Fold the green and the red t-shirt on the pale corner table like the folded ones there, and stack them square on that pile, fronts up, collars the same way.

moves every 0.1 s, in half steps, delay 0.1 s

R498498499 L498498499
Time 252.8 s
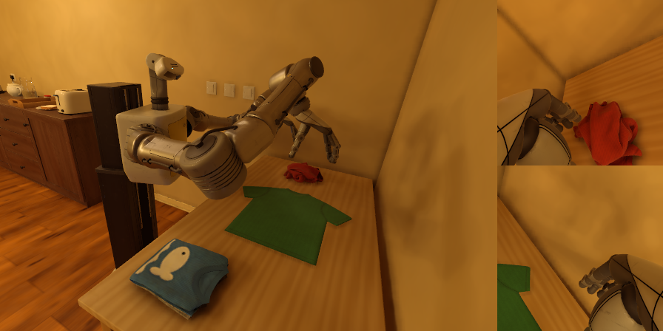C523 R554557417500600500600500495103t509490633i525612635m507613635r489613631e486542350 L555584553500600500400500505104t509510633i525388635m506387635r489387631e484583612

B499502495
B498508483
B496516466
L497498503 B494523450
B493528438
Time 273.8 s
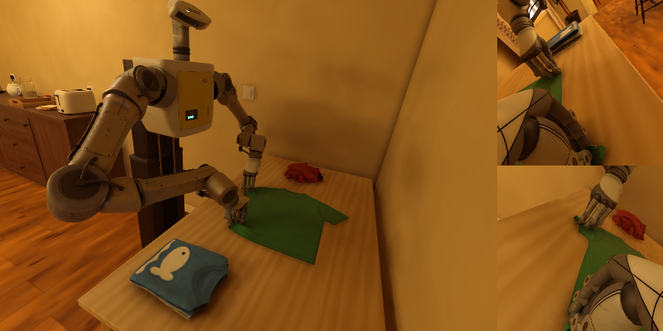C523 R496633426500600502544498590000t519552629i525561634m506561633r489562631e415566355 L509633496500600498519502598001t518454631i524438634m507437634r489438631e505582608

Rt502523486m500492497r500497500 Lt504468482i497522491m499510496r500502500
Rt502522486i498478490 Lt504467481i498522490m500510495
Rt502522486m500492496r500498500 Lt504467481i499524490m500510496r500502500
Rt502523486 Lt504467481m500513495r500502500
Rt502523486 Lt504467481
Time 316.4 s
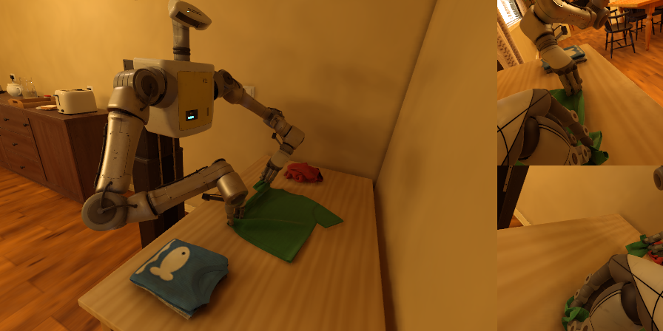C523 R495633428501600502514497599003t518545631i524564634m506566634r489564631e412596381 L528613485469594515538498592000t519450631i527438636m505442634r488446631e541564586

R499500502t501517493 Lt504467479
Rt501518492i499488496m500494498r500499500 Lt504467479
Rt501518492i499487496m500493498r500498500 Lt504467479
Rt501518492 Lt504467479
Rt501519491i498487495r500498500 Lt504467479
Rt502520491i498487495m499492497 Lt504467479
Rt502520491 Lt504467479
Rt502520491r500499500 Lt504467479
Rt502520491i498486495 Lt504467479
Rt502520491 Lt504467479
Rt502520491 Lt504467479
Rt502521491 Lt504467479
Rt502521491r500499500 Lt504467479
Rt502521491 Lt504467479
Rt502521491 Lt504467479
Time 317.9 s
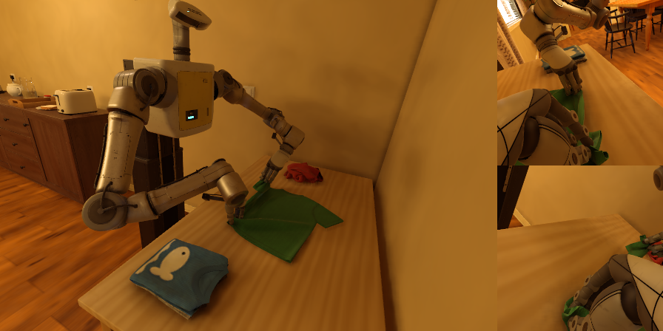C523 R495633428501600503514497599002t518546632i524563635m506565635r489560631e412596382 L528613485469594515538498592000t519450631i527438636m505442634r488446631e541564586

R498494499499504504500t502521491m500492497 L501500498501500502500t504467479
R499484496500506508500t502521491 L503500495t504467479
R500478494502508508500t502521490r500499500 L505502495501502504500t504467479
R502476491502508508500t502521490i498485494 L505502495501502504500t504467479
R501478489503508510500t502521490m499491496 L507500494501502504500t504467479
R502480491503508510500t502521490 L506500492501502504500t504467479
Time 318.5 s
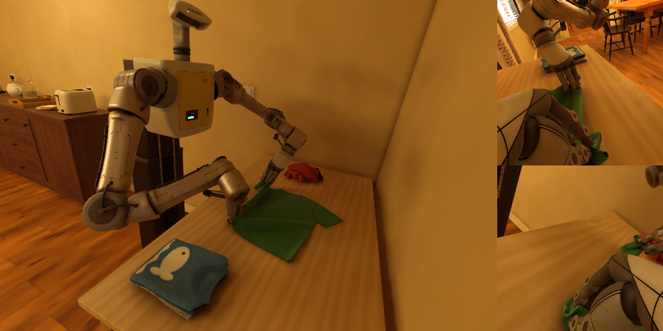C523 R495629427494600504520497598002t518546632i524564635m507565635r489560632e414595380 L529613484467593516539499592000t519450631i527438636m505442634r488446631e542564583

R504482491503510510500t502521490 L506500492501504504500t504467479
R504482491501510510500t502521490e514498498 L507502494t504467479
R503482489501508512500t502521490e516498498 L507502494501502502500t504467479
R506484490503508512500t502521490 L507502494501502504500t504467479
R508486490503508512500t502521490 L509502493502502506500t504467479
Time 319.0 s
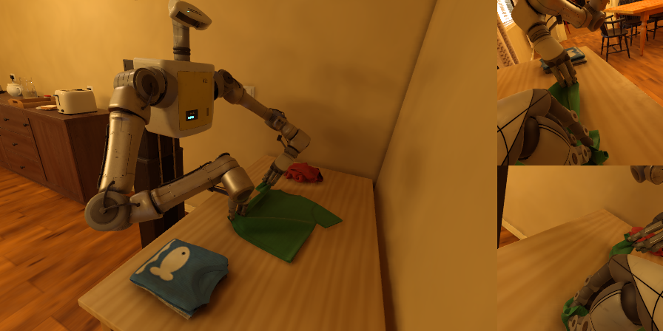C523 R496624424485599507527497596002t518546632i524564635m506565635r489560632e417594378 L531614482464592517541499591000t519450631i527438636m505442634r488446631e544564580

R508486490504508513500t502521490 L508502492t504467479
R507486488504508513500t502521490 L508502492501502504500t504467479
R508486485504510513500t502521490 L507502494501502504500t504467479
R508488485504510513500t502521490 L509502493501502504500t504467479
R509490487504508513500t502521490 L509502493501502504500t504467479
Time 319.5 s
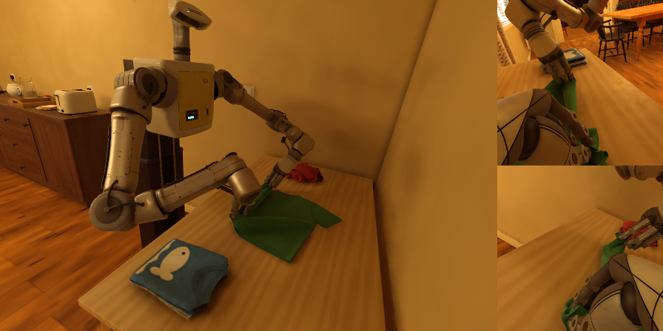C523 R498621421475596512535498594002t518546632i524564635m506565635r489560632e422592376 L534615480461590519543500590000t519450631i527438636m505442634r488446631e545565576

R511490487503508512500t502521490 L510502491502502506500t504467479
R511492487503508512500t502521490 L510502491t504467479
R506494490502506508500t502521490 L507502494501500502500t504467479
Rt502521490 Lt504467479
Rt502521490 Lt504467479
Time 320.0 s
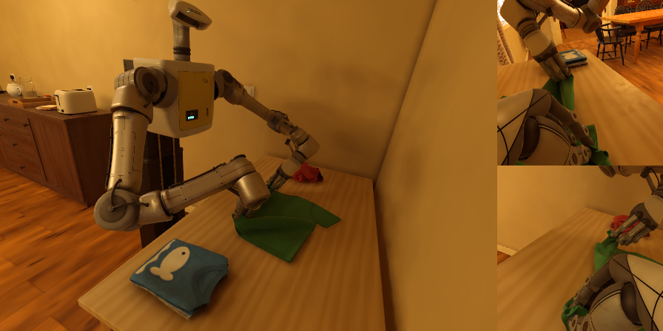C523 R500619418467593517541498591002t518546632i524564635m506565635r489560632e425590375 L536616478458588520544500590000t519450631i527438636m505442634r488446631e546565573

R498498501500500500500t502521490 Lt504467479
Rt502521490 Lt504467479
Rt502521490 Lt504467479
Rt502521490 Lt504467479
Rt502521490 Lt504467479
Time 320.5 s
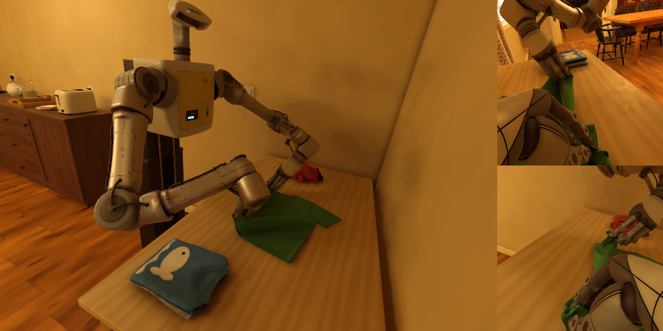C523 R500619418467593517541498591002t518546632i524564635m506565635r489560632e425590375 L536616478458588520544500590000t519450631i527438636m505442634r488446631e546566573

R503500503501502502500t502521490 L499498502t504467479
R507502502t502521490 L499498504t504467479
R509504504499504504500t502521490 L499498504t504467479
R507504502t502521490 L497498505t504467479
R505502503499504502500t502521490 L497496505t504467479
R504500501501504502500t502520491i499485495m500492497 L497496505t504467479
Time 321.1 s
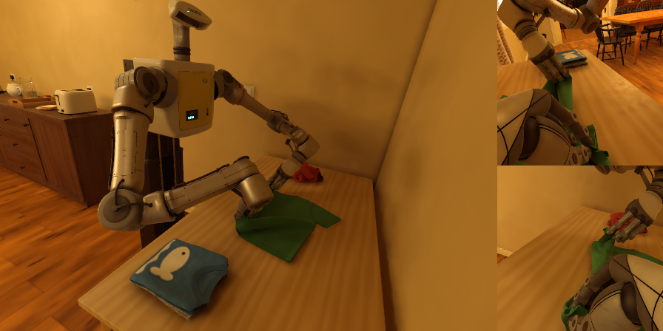C523 R502620419464592517543500590002t518546632i524564635m506565635r489560632e427590376 L536616479458588520544500590000t519450631i527438636m505442634r488446631e546565574

R502500501501502502500t501518492i499486495 Lt504467479
Rt501517493i499487495m500493497 L499498504t504467479
R500498500t501512495i498490496m500494498r500501500 L499498504t504467479
Rt499501499i499496498m500497499r500503500 L497498505499500498500t504467479
Rt498490502i499504500m501502500r500508500 L497498505t504467479
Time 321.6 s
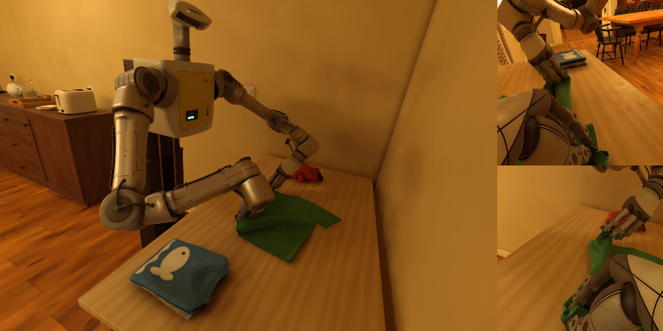C523 R503620419464591518544500590002t518545632i525563635m506565635r489560632e428590376 L536615480458588520544500590000t519450631i527438636m505442634r488446631e546565574

Rt498491502i500501501m501500500r500504500 L499498504t504467479
Rt498488502i500505501m501503500r500506500 L499496504499500498500t504467479
Rt499495501i500501501m500501500r500501500 Lt504467479
Rt499495500i500504500m500504500r500504500 L497498505t504467479
R498498499t500501500i500500499m499500500r500500499 L497498505499500498500t504467479
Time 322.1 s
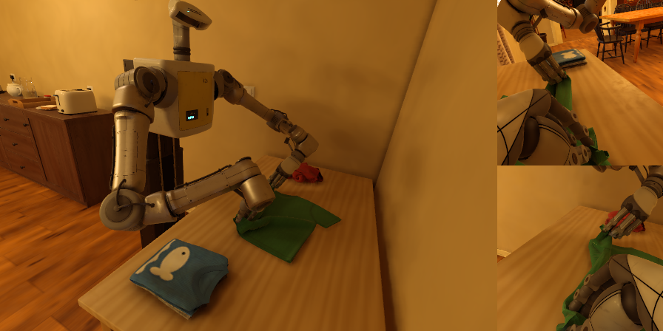C523 R503620419464591518544500590018t516533635i525567636m507567635r489567632e428590376 L536615481459589520544500590000t519450631i527438636m505442634r488446631e545565576

Rt500498500i500503500m500503500r500504500 Lt504467479
Rt500501500i500501500m500501500r500501500 L497496503t504467479
R500498500t499497500i500504500m500504500r500504500 L497498505499498498500t504467479
Rt500500499i500500499m499500500r500499500 L499498504t504467479
Rt499496500i500503500m500503500r500503500 L499498504t504467479
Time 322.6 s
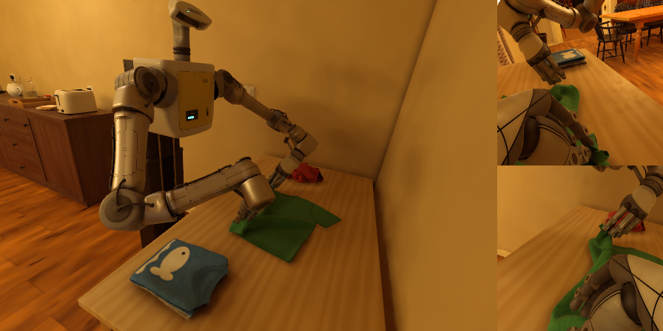C523 R503620418464591518544500590022t515531635i525570635m507571635r489571631e428590376 L536615482461590519543500590000t519450631i527438636m505442634r488446631e545564577

R498498499t500499500i500501500m501500500r500501500 L497496505t504467479
Rt499496500i500504500m500504500r500504500 L497496505499500498500t504467479
Rt500499500i500501500m500501500r500501500 L498498507t504467479
R498496499t499496500i500504500m500504500r500504500 L498498507499500498500t504467479
Rt499494500i500506500m500506500r500506500 L498498507t504467479
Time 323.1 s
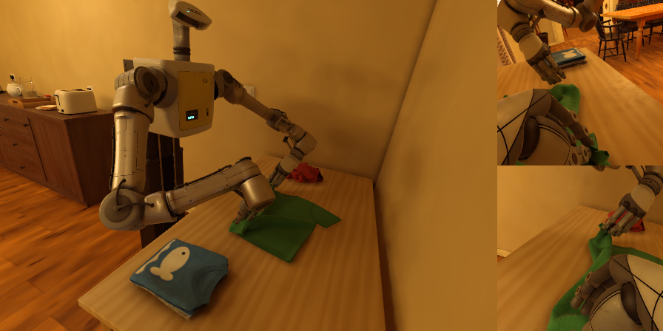C523 R503620418464591518544500590028t515528634i525573635m506573635r489574631e428590375 L536615483461590519543500590000t519450631i527438636m505442634r488446631e545564579

R495494497499500496500t499491500i500510500m500510500r500510500 L496496507499500498500t504467479
R493494498496502493500t498489500i500511500m500511500r500511500 L496496507499498498500t504467479
R490490494493502489500t498490500i500510500m500510500r500510500 L496496507499498498500t504467479
R488488493493502489500 L496496509499500498500t504467479
R487486489495502489500 L496494509499500496500t504467479
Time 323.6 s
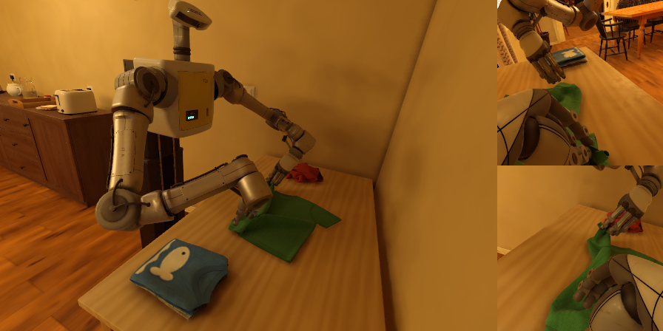C523 R502619417469594515545501589055t513515634i525587635m507587635r488587631e424590374 L535614484463591518542499591000t519450631i527438636m505442634r488446631e544563581

R487484489495502489500 L496494509t504467479
R485482490495502489500 L496494509499498498500t504467479
R485482490493502489500 L496496509499498498500t504467479
R490488492 L498496507t504467479
L499498504t504467479
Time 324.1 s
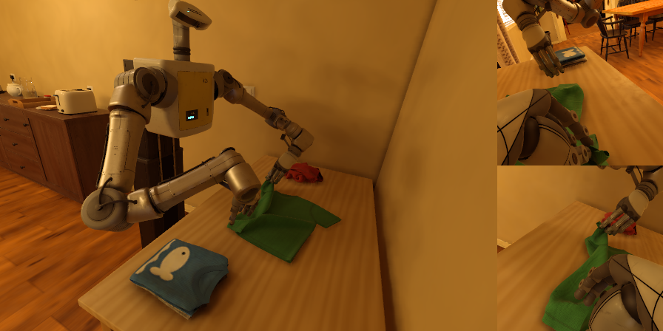C523 R499615414478597511547501588059t512513634i525588635m507589635r488589631e418589372 L535613487465592517541499591000t519450631i527438636m505442634r488446631e543562584

Lt504467479
R498500501 Lt504467479
Lt504467479
Lt504467479
Lt504467479
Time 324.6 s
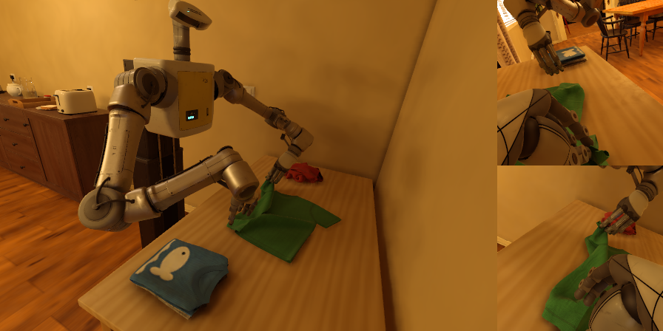C523 R499615414478597511547501588059t512513634i525588635m507589635r488589631e418588372 L535613487465592517541499591000t519450631i527438636m505442634r488446631e543562584

R498498499 Lt504467479
Lt504467479
Lt504467479
Lt504467479
Lt504467479
L492500502499498496500t504467479
L478502502498496492500t504467479
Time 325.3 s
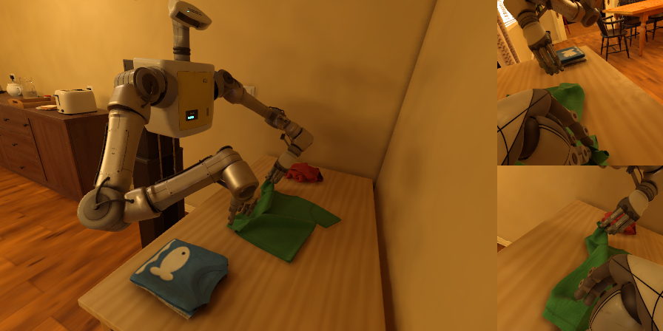C523 R499615413478597511547501588059t512513634i525588635m507589635r488589631e418588372 L535613487465592517541499591000t519450631i527438636m505442634r488446631e543562585

L464504506497494488500t504467479
L460506505497492488500t504467479
L462508504497492488500t504467479
L464510504497494488500t504467479
L464510504496494487500t504467479
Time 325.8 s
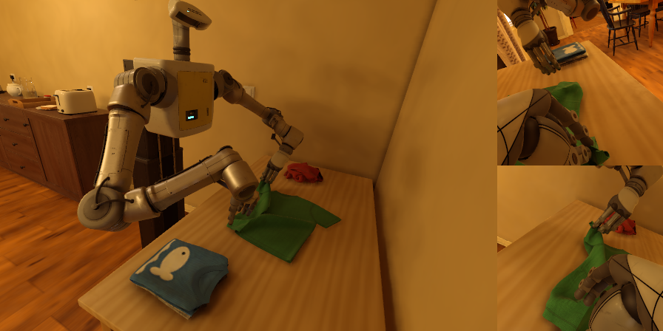C523 R499615413478597511547501588059t512513634i525588635m507589635r488589631e418588372 L527615488473595513535498594000t519450631i527438636m505442634r488446631e538565590

L464510504496492487500t504467479
L466510503496492487500t504467479
L466512503497492488500t504467479
L468514503495494489500t504467479
L468516503495494491500t504467480
